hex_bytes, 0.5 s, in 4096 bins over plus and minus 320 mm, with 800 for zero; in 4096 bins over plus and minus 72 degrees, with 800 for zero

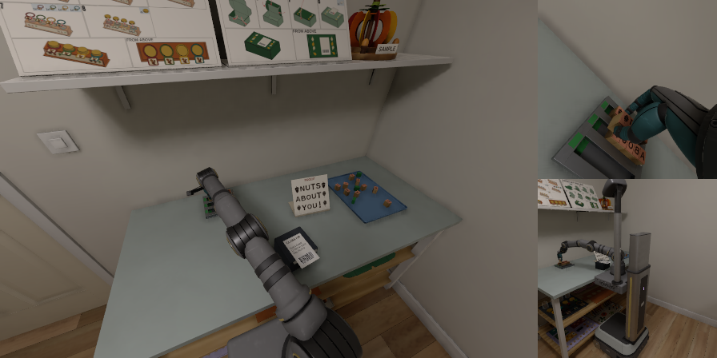R -277 599 645, -2 100 4, -35 -5 94, 11, tips 12 23 104, 13 54 105, 6 38 53. Base. Camera 676, 0 62 79, 100 0 0

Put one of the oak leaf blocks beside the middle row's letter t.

8007F589B7F67F7812FFF800800800800800800800800800800800800
